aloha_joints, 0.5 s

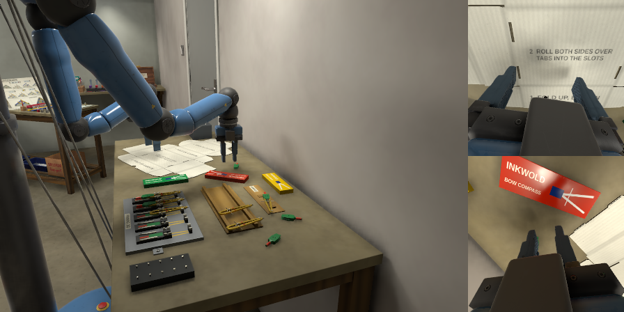R joints -18 28 75 0 -103 132, 572 -54 57, -1 0 -100, -92 40 0, 31. L joints 12 -2 116 0 -114 -13, 400 287 57, 0 0 -100, 0 -100 0, 94. Torso joints 686. Base. Camera -37 -1020 441, 52 79 -31, 83 -55 -2
[0.218, -0.042, 2.030, -0.001, -1.988, -0.218, 1.00, -0.318, 0.484, 1.311, 0.001, -1.801, 2.299, 0.32, 0.686, 0.000, 0.000, 0.000]

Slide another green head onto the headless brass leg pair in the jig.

[0.218, -0.042, 2.030, 0.000, -1.988, -0.218, 1.00, -0.342, 0.695, 0.881, -0.001, -1.576, 2.615, 0.32, 0.686, 0.000, 0.000, 0.000]
